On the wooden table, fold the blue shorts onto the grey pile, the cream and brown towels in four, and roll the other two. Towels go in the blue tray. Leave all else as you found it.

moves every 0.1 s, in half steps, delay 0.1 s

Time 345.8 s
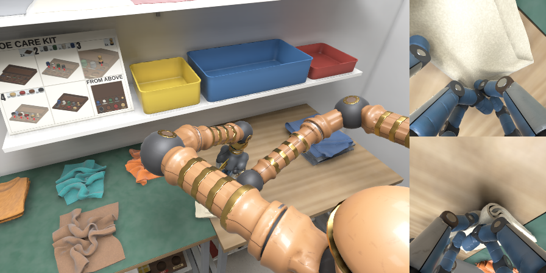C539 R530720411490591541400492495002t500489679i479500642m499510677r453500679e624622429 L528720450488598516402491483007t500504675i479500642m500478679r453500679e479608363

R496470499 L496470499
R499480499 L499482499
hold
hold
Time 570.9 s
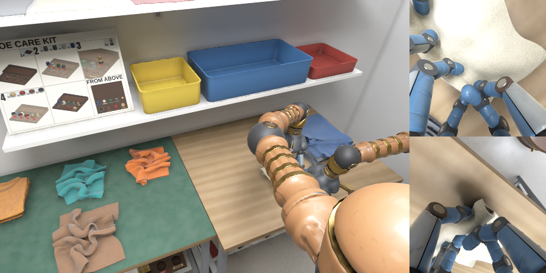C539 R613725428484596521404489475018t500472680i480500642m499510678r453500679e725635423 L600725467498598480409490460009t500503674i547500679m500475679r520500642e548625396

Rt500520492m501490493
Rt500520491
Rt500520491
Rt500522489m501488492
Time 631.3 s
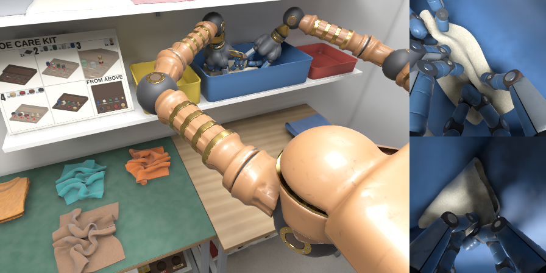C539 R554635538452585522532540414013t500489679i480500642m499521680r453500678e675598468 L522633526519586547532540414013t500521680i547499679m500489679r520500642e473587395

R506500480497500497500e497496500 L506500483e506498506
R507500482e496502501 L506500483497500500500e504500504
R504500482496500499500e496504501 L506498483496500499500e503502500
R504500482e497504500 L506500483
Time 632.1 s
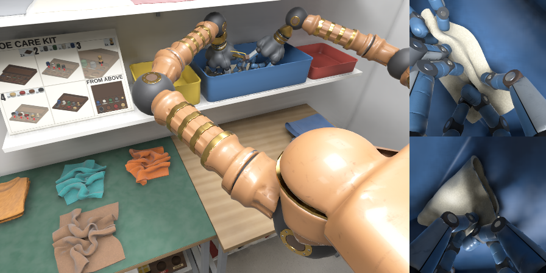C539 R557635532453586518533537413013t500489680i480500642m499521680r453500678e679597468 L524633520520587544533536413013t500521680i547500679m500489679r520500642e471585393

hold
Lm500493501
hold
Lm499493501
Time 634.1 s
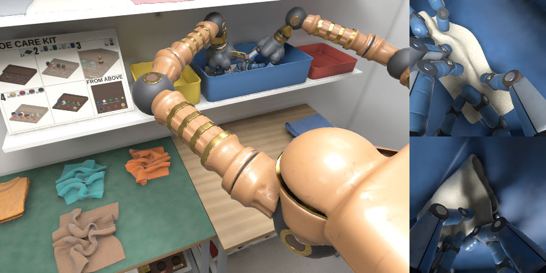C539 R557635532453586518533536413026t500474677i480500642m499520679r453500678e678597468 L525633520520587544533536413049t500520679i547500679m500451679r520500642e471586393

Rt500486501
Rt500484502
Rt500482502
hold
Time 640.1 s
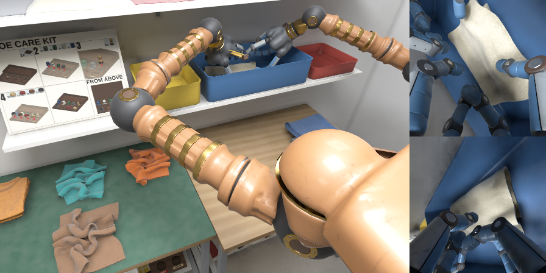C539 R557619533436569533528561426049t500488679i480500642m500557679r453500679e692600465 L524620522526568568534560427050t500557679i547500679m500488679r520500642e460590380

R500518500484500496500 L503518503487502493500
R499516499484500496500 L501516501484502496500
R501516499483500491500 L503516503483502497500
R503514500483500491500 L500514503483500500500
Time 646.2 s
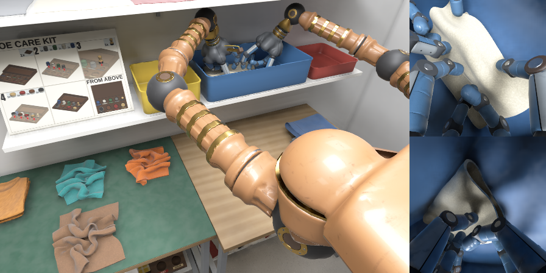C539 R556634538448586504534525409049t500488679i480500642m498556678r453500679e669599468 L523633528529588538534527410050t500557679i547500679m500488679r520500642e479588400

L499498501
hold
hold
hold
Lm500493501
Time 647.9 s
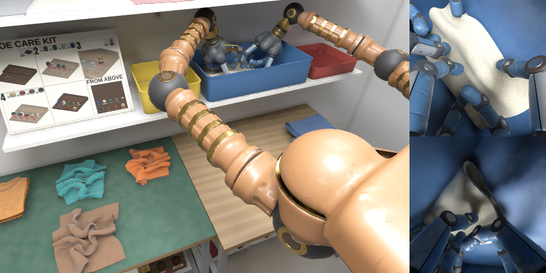C539 R555634540448586504534525409049t500488679i480500642m498556678r453500679e668598469 L522633529529588538534527410073t500557679i547500679m500465679r520500642e479588400

Lm500491500
Rt500491499
Rt500491499
Rt500491498
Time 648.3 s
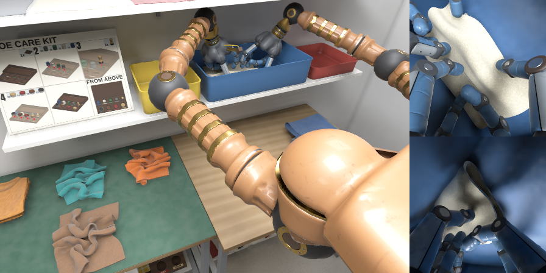C539 R555634540448586504534525409058t500478678i480500642m498556678r453500679e668598469 L522633529529588538534527410082t500557679i547500679m500456679r520500642e479588400

Rt500489499
Rt500486501
Rt500485502
hold
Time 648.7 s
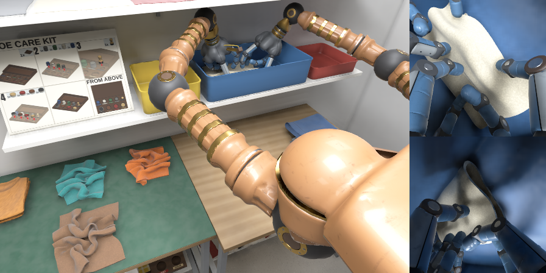C539 R555634540448586504534525409073t500463678i480500642m498556678r453500679e668598469 L522633529529588538534527410083t500557679i547500679m500455679r520500642e479588400

hold
hold
hold
R501486496504500507500e510500499 L504490496507500499500
R502472493506500511500 L504478493514500495500
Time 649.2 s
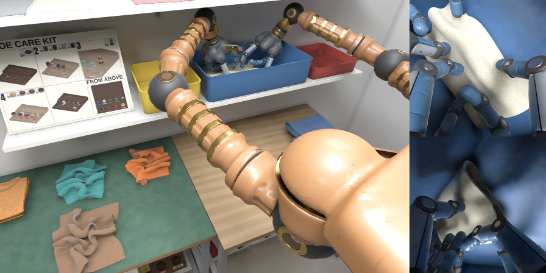C539 R555634540448586504534525409081t500456679i480500642m498556678r453500679e668598469 L522633529529588538534527410083t500557679i547500679m500455679r520500642e479588400

R504466490507502513500 L506472489517500495500
R503464489505502514500 L506474489517500495500
R504466490505500514500 L507474490516498493500
R503470492507500513500 L506474492517500495500
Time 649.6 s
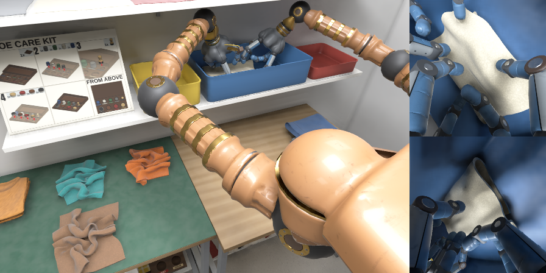C539 R555628539441580508531532410082t500456679i480500642m500557679r453500679e675599468 L524628528532582548535536414083t500557679i547500679m500455679r520500642e473590395

R503470489508500514500 L504476490518500496500e475510474
R506472489511498514500 L503476486520500497500
R504472487514498514500 L504472484520502497500
R504472487517498514500 L504474484518502499500
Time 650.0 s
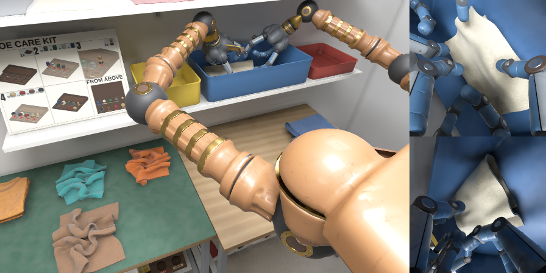C539 R556621537433573513527541413082t500456679i480500642m500557679r453500679e683602467 L525622526534574559537547420083t500557679i547500679m500455679r520500642e466591388

R504476487517498512500e526512495 L502478487518500502500
R503482489517498509500 L500480489516500504500
R502482487517500506500 L499482487513498504500
R503482486518500504500 L500482486513498504500
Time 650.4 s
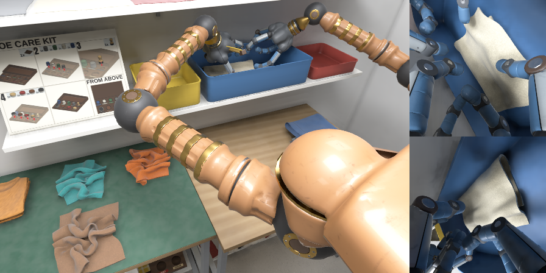C539 R556616535427565521524554420082t500456679i480500642m500557679r453500679e690605465 L525617524533566568535558427083t500557679i547500679m500455679r520500642e461592382

R504484487518502502500 L499480484513498504500e489490483
R503484489517504500500 L499480484510496507500e493484487
R502484487516504499500 L497482486508496509500e494488489
R503484486517504497500 L499484484508496509500
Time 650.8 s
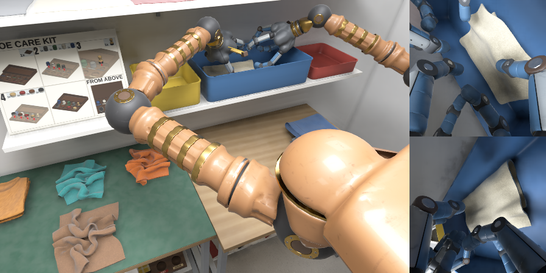C539 R557612533426560531522565427082t500456679i480500642m500557679r453500679e695605464 L525613522528561574534566433083t500557679i547500679m500455679r520500642e458588377

R502482487517506495500 L497484486507494510500
R502482487516508493500 L496482487506494509500
R502484487514508492500 L497482486504494507500
R502484487513508493500e497468500 L497482486504492507500
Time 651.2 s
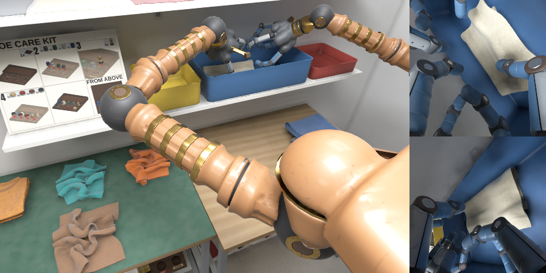C539 R557609532430558542522573435082t500456679i480500642m500557679r453500679e698601463 L524610519521558578532571438083t500557679i547500679m500455679r520500642e457584375

R500488492509504497500e497478500 L499488490503496506500
Re496496501
hold
hold
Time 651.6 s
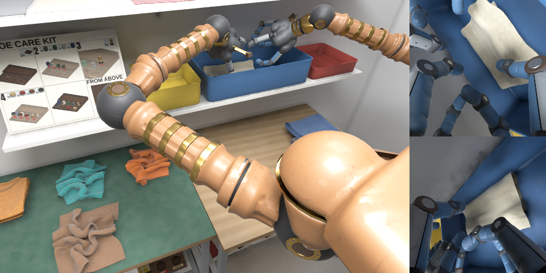C539 R558607530433557548522577439082t500456679i480500642m500557679r453500679e699596462 L523607518517558580531574440083t500557679i547500679m500455679r520500642e457582373

hold
hold
R506484489501502499500 L500484486500498503500
R509474483503504500500 L500472477501496504500
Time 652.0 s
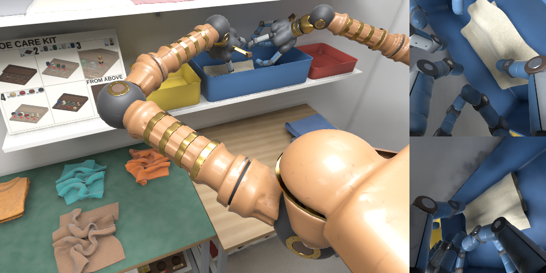C539 R558607531433557548522576439082t500456679i480500642m500557679r453500679e699596463 L523608518517558580531574440083t500557679i547500679m500455679r520500642e457582373

R509470480 L503466475503496506500e502474493
R506472480504502501500 L503468475501494504500e503470492
R509474477504502501500 L505474470501494504500
R512480472501502501500 L506480466501496504500
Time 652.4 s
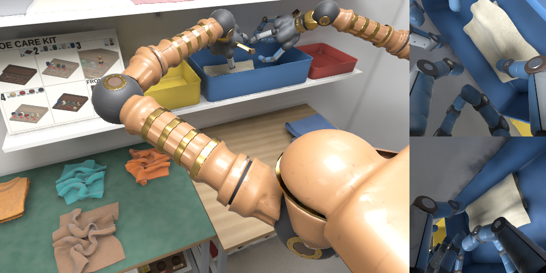C539 R559601527434556551520578441082t500456679i480500642m500557679r453500679e701593462 L523601513512557581531576442083t500557679i547500679m500455679r520500642e456575370

R513480470503504500500 L505480465501496504500
R512482469504504501500 L506480463503496506500
R513486465504504501500 L508484459503498506500e496484484
R517488461504504499500 L509490458501498504500e495482480
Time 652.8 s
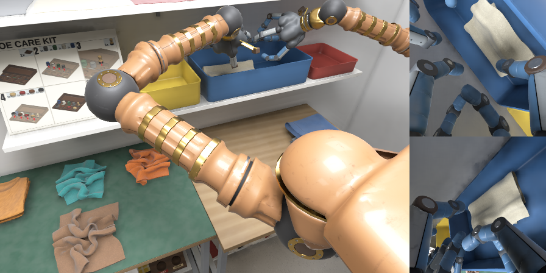C539 R562597521435554554517580442082t500456679i480500642m500557679r453500679e704591460 L524597506507556582530578445083t500557679i547500679m500455679r520500642e455571366

R517488458 L508490456501496504500
R515490458504502499500 L509490455501496504500
R516492456506504497500 L510492453503496506500
R518492452504504496500 L512494452503496506500e496490484
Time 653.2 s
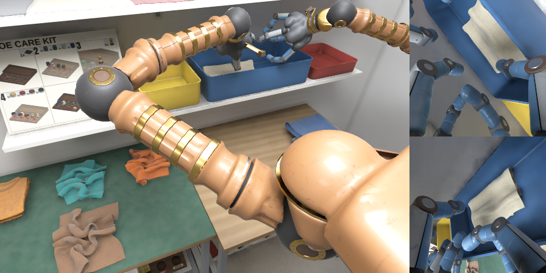C539 R566595513437552557516581444082t500456679i480500642m500557679r453500679e709589458 L526595496503555583528580447083t500557679i547500679m500455679r520500642e454567361

R519492451504504496500 L511496451501496504500e497486483
R519494451504504496500 L511496451501496504500e496486482
R520494449506506494500 L512496449503496503500e497488483
R520494447506506494500 L512498449501496504500e496492484
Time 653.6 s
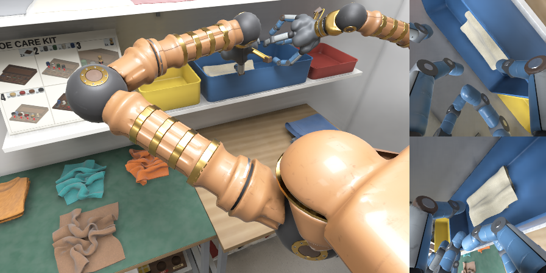C539 R570594503440551561517583447082t500456679i480500642m500557679r453500679e713586456 L528594486499553585527582449083t500557679i547500679m500455679r520500642e453564356

R518492446506504494500 L512500446503496506500e494510494
R516492451504504493500 L512500452503496506500e490528504
R512496469 L506498472e494524508
hold
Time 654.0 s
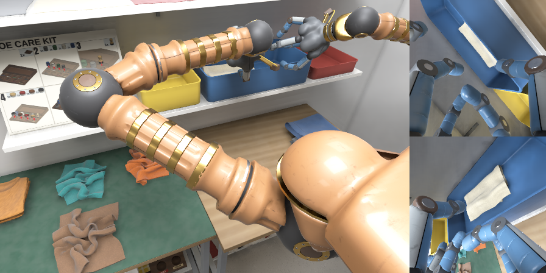C539 R575592492445550566518585450082t500456679i480500642m500557679r453500679e715580454 L531594475494551586525584452083t500557679i547500679m500455679r520500642e451566353

R500500500500500500500 L501500499
hold
hold
hold
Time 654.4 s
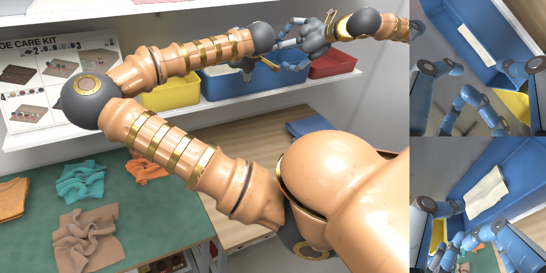C539 R575592491445551566518585450082t500456679i480500642m500557679r453500679e715579453 L531594474494551586525584452083t500557679i547500679m500455679r520500642e451567353

hold
R512504472493502496500 L505502470492502500500
R522510448486504491500 L509506444484502498500
R526508438485504490500 L509506432482502498500e497480475
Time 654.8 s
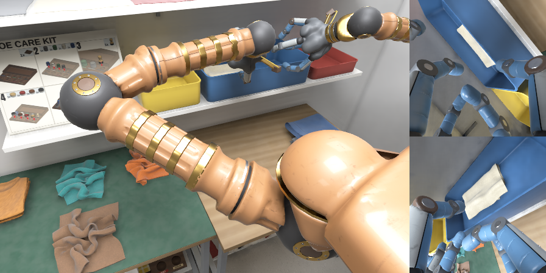C539 R576593489446553566519583448082t500456679i480500642m500557679r453500679e715578453 L531594472494554584525582449083t500557679i547500679m500455679r520500642e451566352

R526510438482504490500 L509506432480502500500e499478476
R525512439482502490500 L509508435480502500500e500482477
R523518444482502490500 L511514439479502498500e500488483
R519536456479502490500 L512534452479502495500e499502496
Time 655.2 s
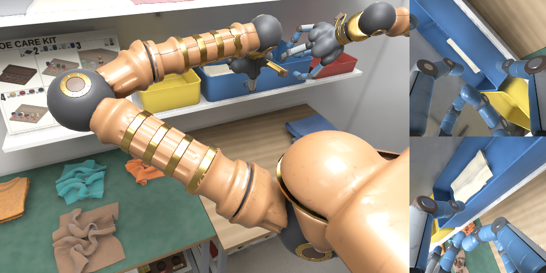C539 R582596475452564560523575438082t500456679i480500642m500557679r453500679e716573451 L534597457496564576525575438083t500557679i547500679m500455679r520500642e450562346

R515558466477502491500 L510558465479500493500e496516507
R510570470477500491500 L510570470477500491500e494526514
R510570470477500491500 L512570472476500493500e494526517
R512568469477500491500 L512568469476500493500e496526516
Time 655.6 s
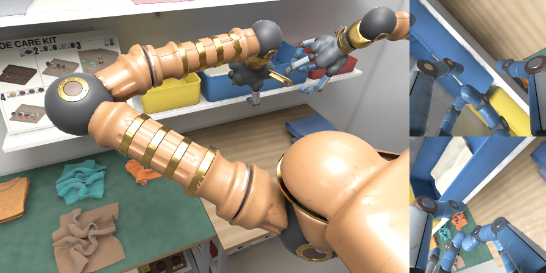C539 R586608467457576549527563427082t500456679i480500642m500557679r453500679e716575452 L536608448500576565528563427083t500557679i547500679m500455679r520500642e449564346

R512566466477500491500e497526508 L512568466479500493500e496526513
R512568466479500490500e496526510 L513568468479500493500
R510568470480500491500e494536511 L510568470479500493500
R507568479482500493500e497542511 L507568479482500493500
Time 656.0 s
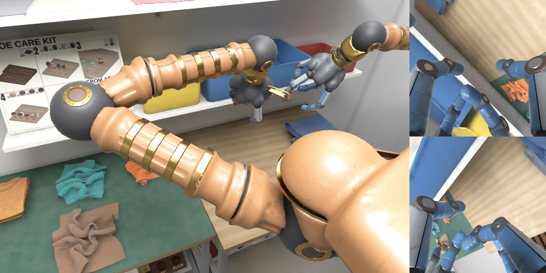C539 R588624460463586536531548418082t500456679i480500642m500557679r453500679e715581453 L539625441505585552531548418083t500557679i547500679m500455679r520500642e448570348

R506568486483500494500e497538508 L506568486483500494500
R504568487484500496500e498542507 L504568487484500496500
R504568487486500494500e494542508 L504568487486500494500
R506568486486498494500e497540506 L506568486486500494500
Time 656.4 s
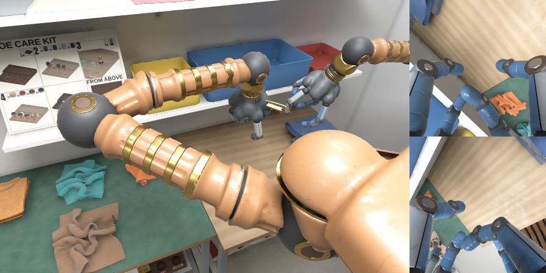C539 R590640456467591524532535412082t500456679i480500642m500557679r453500679e715590455 L540641437509591540533535412083t500557679i547500679m500455679r520500642e447577352

R504568487486500494500 L506568486486500494500
R506568489486500494500 L504568487486500494500
R506568489486500494500 L503568489486500494500
R504568487486500494500 L503568489484500496500e500540514
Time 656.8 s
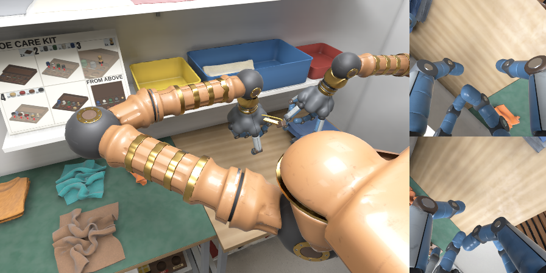C539 R591656453471595513534523409082t500456679i480500642m500557679r453500679e714599456 L541657434513595530535524409083t500557679i547500679m500455679r520500642e446588354

R504562487487500496500 L504562487487500496500e501534513
R503538492 L503536492493500498500
L503510494
R501498496500500500500 L501500496
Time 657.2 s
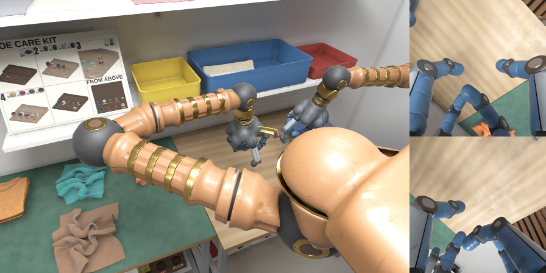C539 R591669451474596505535514407082t500456679i480500642m500557679r453500679e713607456 L542669432516596521535514407083t500557679i547500679m500455679r520500642e446595357

hold
hold
B500503500
B499508500
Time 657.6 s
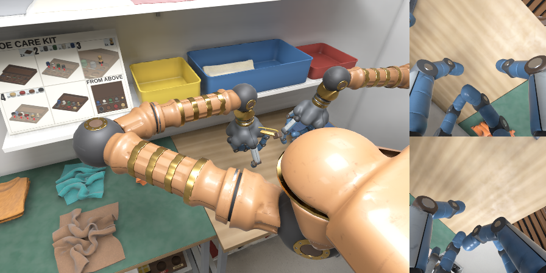C539 R591669451474596505535514407082t500456679i480500642m500557679r453500679e713607456 L542670432516596521535514407083t500557679i547500679m500455679r520500642e446595357

B498515500
B497521500
B496526500
B496532500
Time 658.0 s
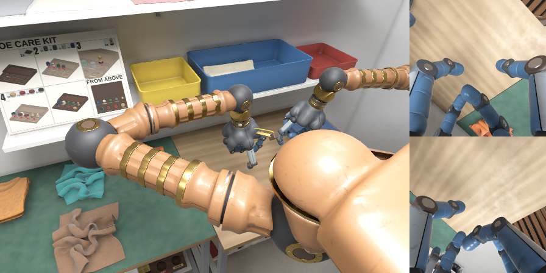C539 R587669448474596505535514407082t500456679i480500642m500557679r453500679e708607454 L537670429516597521535514407083t500557679i547500679m500455679r520500642e441595354

B495537500
B494542500
B493546500
R499498496 B493551500
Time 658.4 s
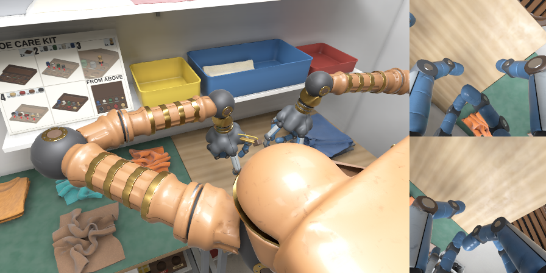C539 R572669440474596505535514407082t500456679i480500642m500557679r453500679e693607446 L522670422516597521535514407083t500557679i547500679m500455679r520500642e426595346

B493555501
B492558500
B492561500
B492563500
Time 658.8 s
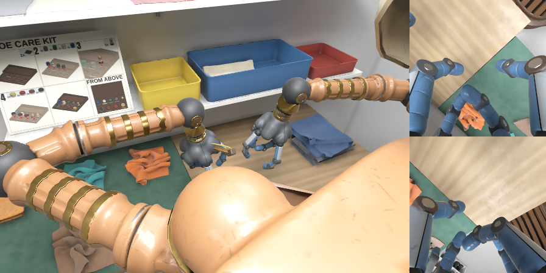C539 R550669429474596505535514407082t500456679i480500642m500557679r453500679e672607434 L501670410516596521535514407083t500557679i547500679m500455679r520500642e405595334

B491565500
B490567500
B490569501
B491569501
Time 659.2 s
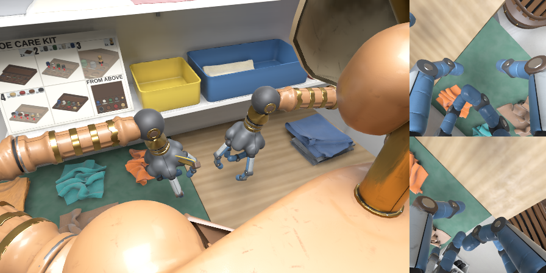C539 R524669415474596505535514407082t500456679i480500642m500557679r453500679e646607420 L475670396516596521535514407083t500557679i547500679m500455679r520500642e379595320

B491569500
B491569500
B491567500
B491565500
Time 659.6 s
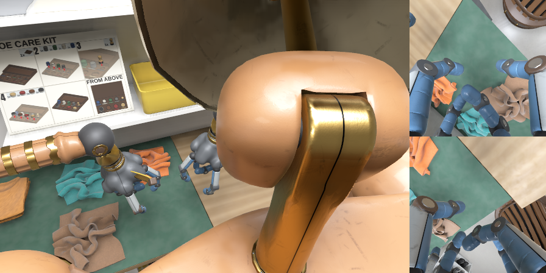C539 R496669400474596505535514407082t500456679i480500642m500557679r453500679e618607405 L447670381516596521535514408083t500557679i547500679m500455679r520500642e351595305

B491564500
B491562500
B492558500
B493554501
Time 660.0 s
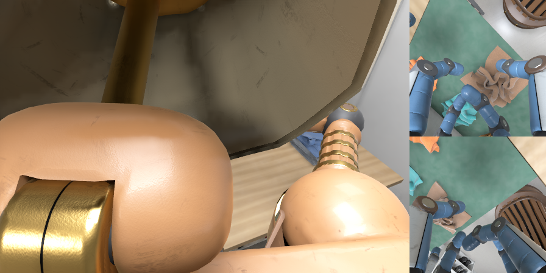C539 R471669385474596505535514407082t500456679i480500642m500557679r453500679e593607391 L421670367516596521535514408083t500557679i547500679m500455679r520500642e326595291

B493551501
B493547500
B494542500
B495537500
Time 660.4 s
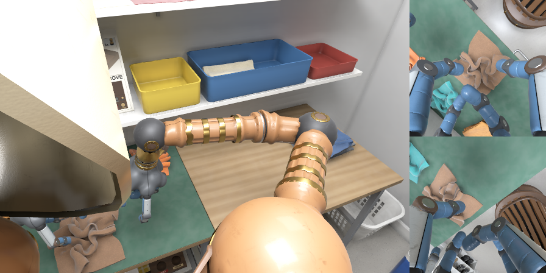C539 R450669374474596505535514407082t500456679i480500642m500557679r453500679e572607380 L400670355516596521535514408083t500557679i547500679m500455679r520500642e305595280

B496531500
B497526500
B497521500
B498515500
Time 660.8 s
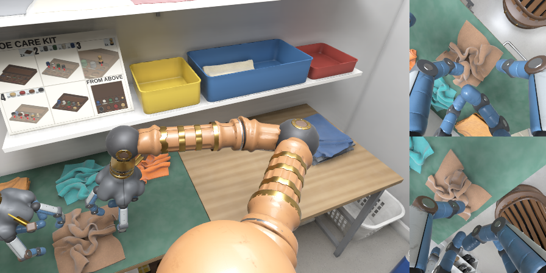C539 R437669367474596505535514408082t500456679i480500642m500557679r453500679e559607373 L387670348516596521535514408083t500557679i547500679m500455679r520500642e292595273

B499509500
hold
hold
Lt500497500m500502500
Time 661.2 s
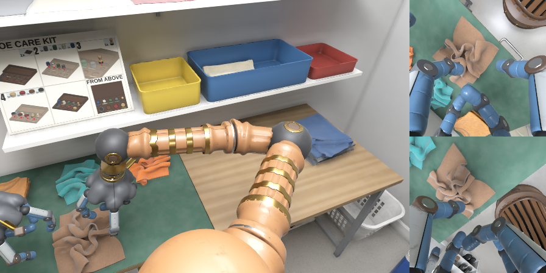C539 R433669365474596505535514407082t500456679i480500642m500557679r453500679e555607371 L383670346516596521535514408083t500557679i547500679m500455679r520500642e288595271

Lt500485500m500507500
hold
Lt500485500
hold
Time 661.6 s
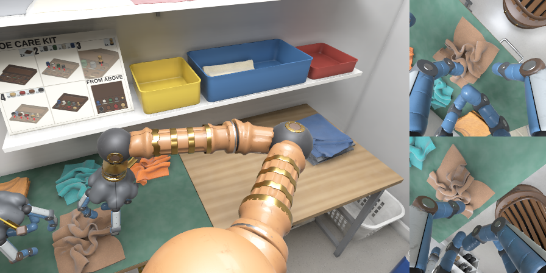C539 R434669365474596505535514407082t500456679i480500642m500557679r453500679e555607371 L384670346516596521535514408066t500546679i547500679m500460679r520500642e288595271

Lt500495500m500501500
hold
hold
hold
hold
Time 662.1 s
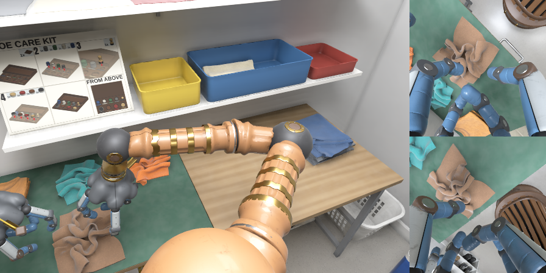C539 R433669365474596505535514407082t500456679i480500642m500557679r453500679e555607371 L384670346516596521535514408056t500537679i547500679m500462679r520500642e288595271

Rt500507500m500493502
hold
Rm500492501
Rm500489499
Rm500489499
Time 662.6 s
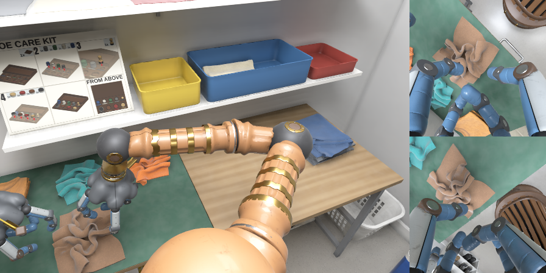C539 R433669365474596505535514407068t500462679i480500642m500550680r453500679e555607371 L384670346516596521535514408056t500537679i547500679m500462679r520500642e288595271

Rm500489498
Rm500493499
hold
hold
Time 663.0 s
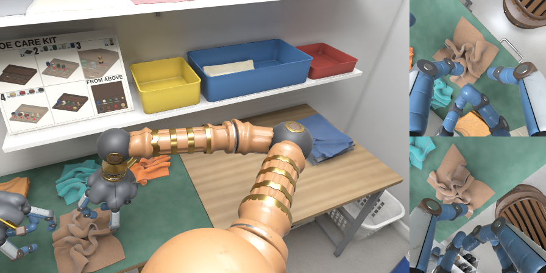C539 R433669365474596505535514407056t500462679i480500642m500538679r453500679e555607371 L384670346516596521535514408056t500537679i547500679m500462679r520500642e288595271

R493526498499498499500 L504526501499496499500
R487554498496496499500 L507554504496490496500
R484564501493494498500 L507564507496488496500
R487562501493496498500 L507562507494490497500e510540519
